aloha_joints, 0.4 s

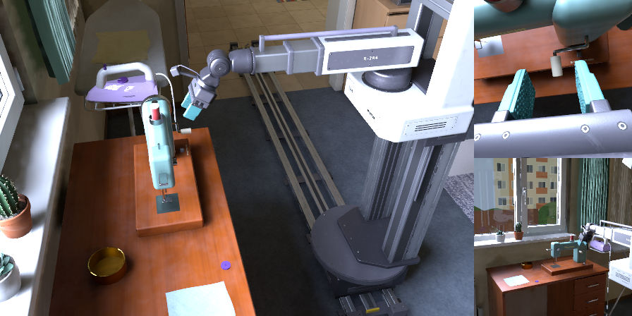R joints 3 70 84 2 -56 -3, 705 -31 246, 56 0 -83, -1 -100 0, 50. Torso joints 688. Camera 795 1165 1016, -15 -76 -63, -98 21 -1
[0.056, 0.070, 0.084, 0.033, -0.980, -0.058, 0.53, 0.688]

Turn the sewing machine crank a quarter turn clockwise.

[0.056, 0.069, 0.084, 0.033, -0.978, -0.058, 0.53, 0.640]
